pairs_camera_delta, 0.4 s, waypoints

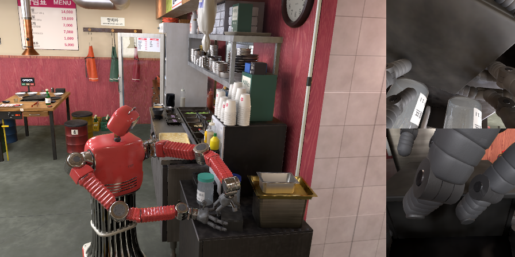R 169 490 1773, 99 17 -2, -7 27 -96, 126, tips 18 -74 146, 18 72 147, -18 72 147, -18 -74 146. L 176 438 1775, -4 70 72, -95 21 -25, 82, tips 18 48 147, 18 -51 146, -18 -48 146, -18 47 147. Camera 983, 3 -96 -28

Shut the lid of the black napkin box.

R: position x=+1 y=+0 z=+0 rotation rx=-0.1 ry=+0.0 rz=+0.1 thumb thumb_x=+0 thumb_y=-2 thumb_z=+0 index index_x=+0 index_y=+0 index_z=+0 middle middle_x=+0 middle_y=+2 middle_z=+0 ring ring_x=+0 ring_y=-1 ring_z=+0 | L: position x=-4 y=-31 z=-20 rotation rx=-1.4 ry=-0.2 rz=+0.7 grip=-4 index index_x=+0 index_y=+4 index_z=+1 middle middle_x=+0 middle_y=+0 middle_z=+0 ring ring_x=+0 ring_y=+0 ring_z=+0
